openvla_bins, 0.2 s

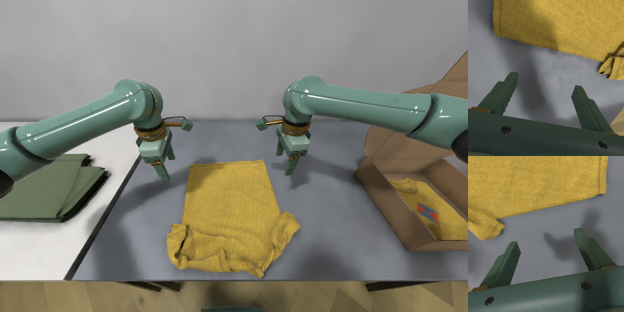R 158 17 495, 1 72 70, -10 -69 71, 75. L -201 31 479, 0 71 70, 10 70 -71, 75. Base. Head 0 45. Camera 496, 0 -71 -71

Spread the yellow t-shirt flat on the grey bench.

119 114 155 128 129 129 163 135 114 155 128 129 129 164 128 128 128 128 128
